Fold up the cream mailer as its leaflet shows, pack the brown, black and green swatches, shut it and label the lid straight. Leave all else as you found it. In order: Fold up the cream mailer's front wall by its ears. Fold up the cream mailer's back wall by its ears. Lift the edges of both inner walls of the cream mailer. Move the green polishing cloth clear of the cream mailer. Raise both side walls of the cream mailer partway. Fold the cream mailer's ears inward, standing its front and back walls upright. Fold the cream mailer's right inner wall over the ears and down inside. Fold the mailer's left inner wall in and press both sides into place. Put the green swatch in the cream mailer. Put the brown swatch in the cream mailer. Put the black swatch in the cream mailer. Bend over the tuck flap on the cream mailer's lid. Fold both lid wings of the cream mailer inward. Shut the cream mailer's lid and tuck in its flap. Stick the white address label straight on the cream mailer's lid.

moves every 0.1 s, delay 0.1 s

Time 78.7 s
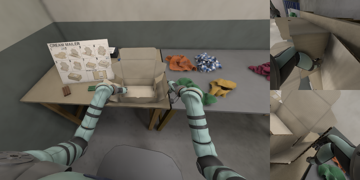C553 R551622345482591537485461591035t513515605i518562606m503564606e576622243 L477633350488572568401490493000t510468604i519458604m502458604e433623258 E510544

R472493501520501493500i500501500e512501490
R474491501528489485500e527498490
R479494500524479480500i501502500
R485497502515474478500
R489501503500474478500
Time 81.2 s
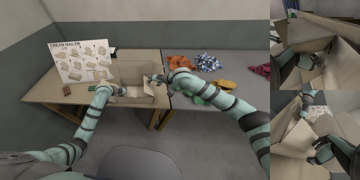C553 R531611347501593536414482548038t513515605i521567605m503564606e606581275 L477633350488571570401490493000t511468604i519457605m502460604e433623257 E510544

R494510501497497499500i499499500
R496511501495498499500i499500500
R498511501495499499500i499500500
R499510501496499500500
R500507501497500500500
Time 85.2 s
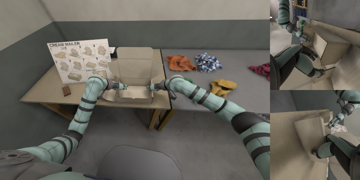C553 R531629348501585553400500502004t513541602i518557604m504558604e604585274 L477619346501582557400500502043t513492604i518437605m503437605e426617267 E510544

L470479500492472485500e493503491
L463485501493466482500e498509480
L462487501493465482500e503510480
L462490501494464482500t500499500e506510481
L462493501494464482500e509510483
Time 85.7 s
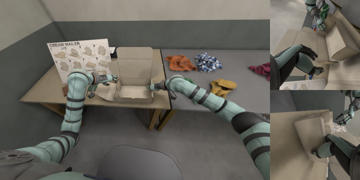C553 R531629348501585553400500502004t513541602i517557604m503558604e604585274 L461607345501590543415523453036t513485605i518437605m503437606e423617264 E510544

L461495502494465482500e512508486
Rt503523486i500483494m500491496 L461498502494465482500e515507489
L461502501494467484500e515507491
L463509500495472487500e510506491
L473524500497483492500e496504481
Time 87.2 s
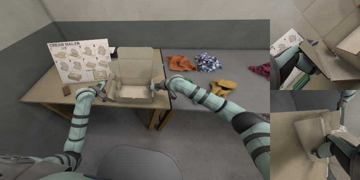C553 R531629348501585553400500502003t513540603i518556604m503557603e604585274 L454622345517592535492537407036t513485605i517436606m503437606e429624245 E510544

L525496498512502504500e502501492
L526494498521507509500e494500486
L525491498529513514500
L520492499526521517500
L515496500516526520500i502500499
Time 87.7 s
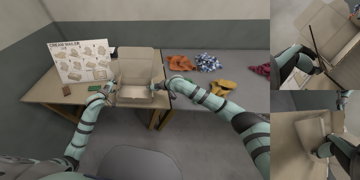C553 R531629348501585552400500502004t513540603i518556604m503556603e604585274 L467618346512579561479562424035t513485605i517438606m503437606e427625239 E510544

Rt503527484i500488496 L512500502502527522500i502498500
Rt503528484i500491497m501497498 L510502503489524522500i504494501
Rt505532481i499489496m501499500 L509503503479519521500i504488502
Ri499490496 L508505502475514519500i505483503
L507507500482508512500i505480504
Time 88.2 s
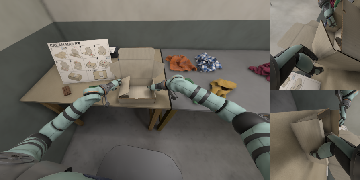C553 R533629349502585553400501503004t513535604i518551603m504552602e605585274 L472617348508584554428542444029t513485605i516450602m503437606e398603263 E510544

L506508498490504506500i506478504
Li507476504
L505510497497502501500i508474504
L506510497i509472504
Li510471504
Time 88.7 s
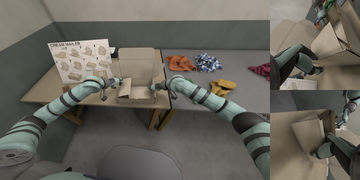C553 R533629349502585553400501503004t512535604i517551603m504553602e605585275 L471617348501592539421525444030t513484605i516447602m503437606e396594274 E510544

Li511469503
L505508497i510467502
L497499497i511466501
L489488498i512466500
L494481500499503501500i511468498
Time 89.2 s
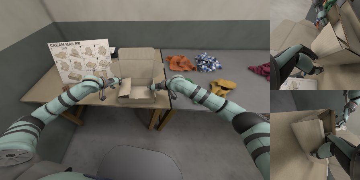C553 R533629349502585553400500503004t512535604i517551603m504553602e604585274 L469616347501592538421524444033t513484605i518442605m503437606e394592273 E510544

Rt504529483i500487495m500496499 L502481500499505503500i507482496
Rt504526485i500484494m500494498 L509490499499507504500i501497499
Rm500493498 L513501499498508504500i497506501
L512507500498508503500i496510502
L509510500498507502500i495513502
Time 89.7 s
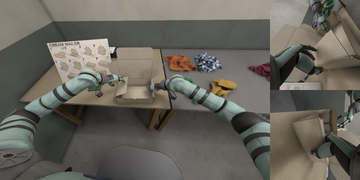C553 R531629348501585553400500502004t513539603i517555604m504556603e604585274 L471611347500593536414519452047t513485605i527414604m503437606e393586278 E510544

L505511500497506502500i495515501
L503510500496504502500i496515500
L502509500496502501500i498514500
L500509500496501500500t501494499i498502500m500503499
L500506500497500500500i498498500
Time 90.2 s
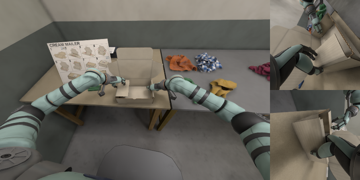C553 R531629348501585553400500502003t513539603i518555604m504556603e604585274 L474617347501595530410513459038t512485604i520432605m503437606e395586281 E510544

L500503499t502491499i498500500m500505499
L500502499t502490499i499502500
Lt502489499m500506500
Lt503489498i500503499m500506499
Rt503525485m500493497 Lt503488498m500506499
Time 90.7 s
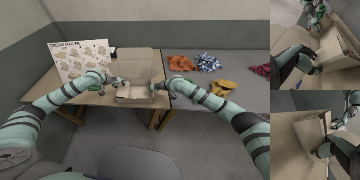C553 R531629348501585553400500502004t513539603i518555604m504556603e604585274 L474618347501596528410513459036t511483604i518433606m503437605e396586281 E510544

Lt503487497i500504499m500508498
Lt502491499i500500501m500506499
Lt502494499i500498500
Lt502496500i500496501m501504500
Rt504524486 L500503500499499500500t502497500i500496500m501503500
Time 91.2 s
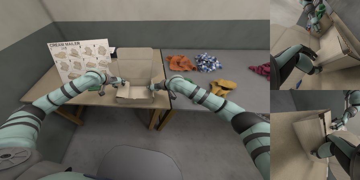C553 R531629348501585553400500502003t513539603i518555604m504556603e604585274 L474618347501596528410513459032t511482604i518435605m503439605e396586281 E510544

L497506500497497500500t502498500
L494510501499501501500t502493499i500501500m500504499
L493516503507517506500t502491499i500503500
L493519504515530511500t502494499i500502500
L493517503520528512500
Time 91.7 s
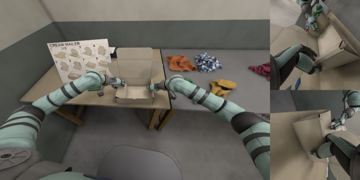C553 R531629348501585553400500502003t513539603i518555604m504556603e604585274 L472622348500595531406510469029t512478604i518433605m503441605e395586281 E510544

L494515501519520509500
L496510500511510505500t500498500i500502500m500504500
L498505499t500497500i500503500
L499502499t500495499i500504499m500505499e503505499
Rt503523487i499483493m500492497 Lt500494499i500504499m500505499
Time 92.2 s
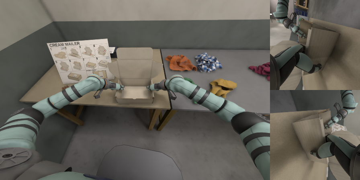C553 R531629348501585553400500502003t513539603i518555604m504556603e604585274 L470628350501585553400501501022t513474603i518435605m503443605e394587278 E510544

Lt500494498i500504499m500506499
Lt500494499i500504500
Lt500495499i500504500m501506500
Lt501494499i500504500m501506499
L500498499t501493498i500505499m501508499
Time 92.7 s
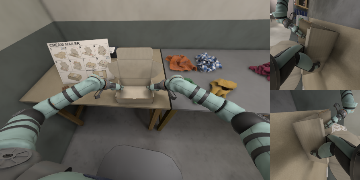C553 R531629348501585553400500502003t513539603i516555604m504556603e604585274 L470629350501585553400500501011t513467602i518441604m503446605e394588278 E510544

Lt501491497i500505499m500508498
L501499499t501490496i500505498m500509497
Rt503519491i501486495m500494498 Lt501491497i500503499m500507498
R501498501501500499500t501507497i500495498m500498499 L498499500501500501500t500497499i499500500m500502499
R503499502502500498500t500499500i500501500m500501500 L495499501502500502500t500501500i500498501m500499500
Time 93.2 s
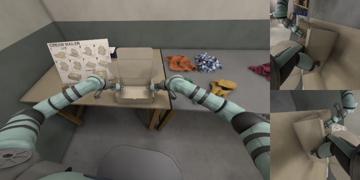C553 R531629348501585553400500502004t513539603i517555604m504556603e604585274 L470629350501585553400500501005t514465602i518447603m503448606e395588278 E510544

R505500501503502497500i499501500m500501500 L493500500503498504500t500502500i500497501m500499500
R506500499504503495500t500498500i499500500m500501500 L493500499505496505500t500503500i500498500m501500499
R507502499504503495500t500497500i499500500m500500499 L493502499504496505500t500504500i500499500m501501499
R508505499503504495500t500493501i500501500m500502500 L493505500503497504500t500504500i500500499m501502498
R507508500501504495500t500486501i501503500m500503501 L494509500502497505500m500505498
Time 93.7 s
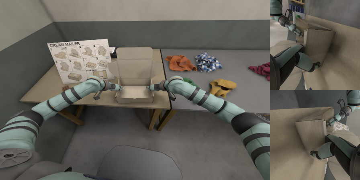C553 R533629349508581558400506506014t512537603i515563605m503563604e604586274 L467629350493581558400494497018t513468602i517438605m504438607e394589277 E510544

R505512500500503496500t500485501i502502500m500502501 L495512500500497505500i501504499m500507498
R504515501500502496500i502501500m500501501 L497515501499498504500m501509498
R502518501t500494500i502500501 L497517502500499503500i501506499m501510498
R502520502 L497517502m501510498
R502520503502498500500i501499500m500499500 L498519503501501501500i500505500m501510498
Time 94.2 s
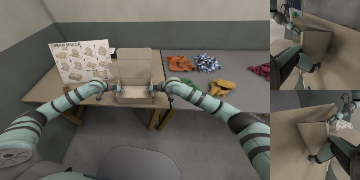C553 R533631350515581556401510511034t512521604i518567605m503567605e602587276 L468631351488581557401490493018t513470602i518439604m503440606e396591279 E510544

R501520503502497501500i500497500m500497500 L499519504502502500500
R501520504503497501500t500497500m500498500 L499519505503503499500t500505501i500499501m501503499
R499519505504495503500i499495500m500495500 L501518505503505496500t500509502i500494501m500499499
R498519506505493506500t501500500i500499500m501500500 L503517506503507493500i499495501m500498500
R499517506505494506500t501500500m500501500 L502516506504506493500t499510502i499492501m499491501
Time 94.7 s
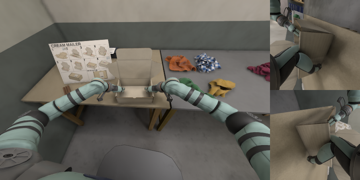C553 R530633350507583555400504506032t512518604i518563606m503563605e601588278 L470633351494583556400495497021t513476603i518439605m504445604e397592280 E510544

R501513506505495504500t500498500 L500512506504504495500t499505501i500498500m499495501
R504502506502497501500t500490500i500506500m500505500 L497500506501503498500t500508500i500494500m499491501
R506489505499499500500t500488500i500508500m500507500 L494487505499502500500t500511500i500490500m500488500
R505485503499500500500 L495484504500501500500t500510500i500492500m500490500
R502487498 L498487499501500499500t500507500i500497500
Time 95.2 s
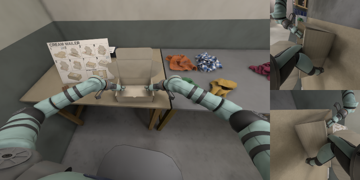C553 R530630349501585552400500502047t513510604i518570606m504570605e602584275 L470630350500585552400499501046t513489605i518429605m503432605e395587278 E510544

L500491495501500499500
R501496496
hold
hold
hold
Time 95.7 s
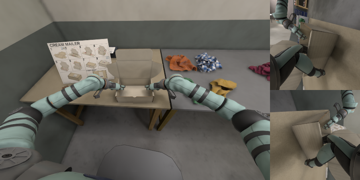C553 R530628349501585553400500502052t513507604i518572606m503572605e604583275 L470628350501585553400500501053t513493605i518428605m503428605e394586279 E510544

hold
hold
R500500497
R500500498
hold
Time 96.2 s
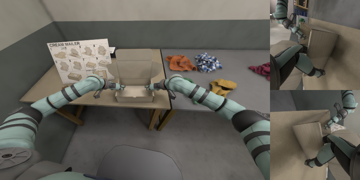C553 R530628349501585553400500502052t513507604i518572606m503572605e604583275 L470628350501585553400500501053t513493605i518428605m503428605e394586279 E510544

hold
hold
R503490497504506508500t500495500i500505500m500505500 L501486500502490496500t500505500i500496500m500495500
R506481496508513515500t500492500i500508500m500508500 L502475501504480491500t500508500i500492500m500492500e500512489
R508478494509516517500 L500474499504476489500e503520484
R508478494508517517500 L495478496504475489500m500496500e505525480
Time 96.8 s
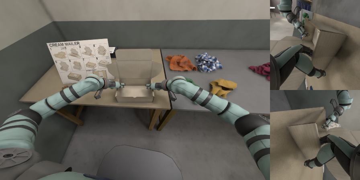C553 R531624348497582558401488511060t513503604i518576606m503576605e607586270 L470623350498583555401507486061t513497605i518424605m503424605e393588276 E510544

R508479495506518516500 L489485494503476490500e507528476
R509479496504520515500 L484491493502476490500e509530473
R511478496501521515500 L480497492501475489500
R514477495499522514500 L478501493500475489500
R516475493495522512500 L475505497497476490500
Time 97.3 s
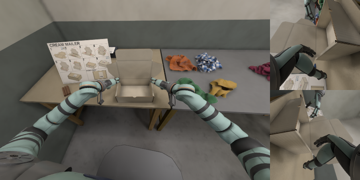C553 R536613347496576565419459542068t513499604i518579606m503580605e605603255 L463616347489582556422527444069t513501605i518420605m503420605e397602262 E510544

R520473491492521512500 L474508502494476490500
R524471491489520512500 L473510508492476490500
R528470491487518512500 L472510513490478490500
R535472495487514515500 L471508516488479490500
R538476500488510516500 L469507517486479490500
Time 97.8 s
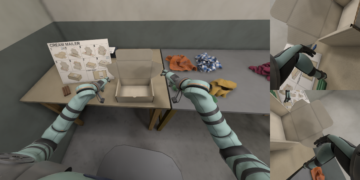C553 R548598342500586552451455575068t513499604i518579606m503580605e598609253 L448620350485591539460531413069t513501605i518420605m503420605e405612256 E510544

R524485501493506510500e507493504 L467506516486480490500
R508494500 L464505514485481491500
L461504509485482491500
R499499499500500500500 L463503505487484492500
R500499498 L475501502492489495500
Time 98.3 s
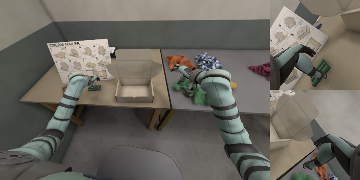C553 R558592343491590542466458584068t513499604i518579606m503580605e602606255 L428625356495600508501509400069t513501605i518420605m503420605e408610264 E510544

L489499500496495498500
L497498500
hold
hold
hold
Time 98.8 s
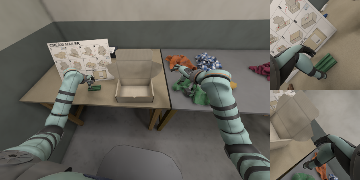C553 R558592342491590542466458584068t513499604i518579606m503580605e602606254 L421625357500600500511500401069t513501605i518420605m503420605e407609267 E510544

L496502500500498500500
L493506501500497500500
L495513501
L498519500
L500518499
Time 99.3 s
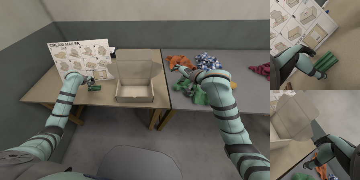C553 R558592342491590542466458584068t513499604i518579606m503580605e602606254 L419631358500600500514500401069t513501605i518420605m503420605e408609266 E510544

L501514499
L500507499
L500501498
hold
Lt500497500i500503500m500503500
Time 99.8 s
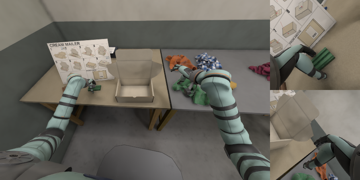C553 R558592342491590542466458584068t513499604i518579606m503580605e602606255 L419636358500600500514500401069t513501605i518420605m504420605e408610264 E510544

Lt500495500i500505500m500505500
hold
Lt500495500i500505500m500505500
Lt500495500i500505500m500505500
Li500505500m500505500
Lt500496500i500505500m500505500
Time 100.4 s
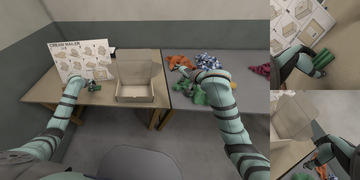C553 R558592342491590542466458584068t513499604i518579606m503580605e602606255 L419636358500600500514500401057t513495605i518427605m504424605e408610264 E510544

Lt500496500i500505500m500505500
Lt500496500i500505500m500505500
Lt500496500i500505500m500505500
Lt500496500i500505500m500505500
Lt500496500i500505500m500505500
